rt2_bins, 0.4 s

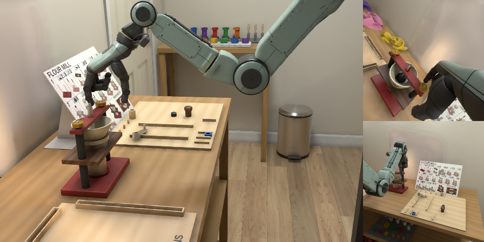R 514 494 213, 0 0 -100, 49 87 0, 50, tips 20 9 148, 20 103 150, 8 52 89, -13 49 80. Base. Camera -524 1048 582, 73 -58 -36, -63 -77 -3

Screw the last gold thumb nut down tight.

0 129 130 126 128 128 154 167 128 135 120 128 122 121 128 128 128 128 128 128 128 128 128
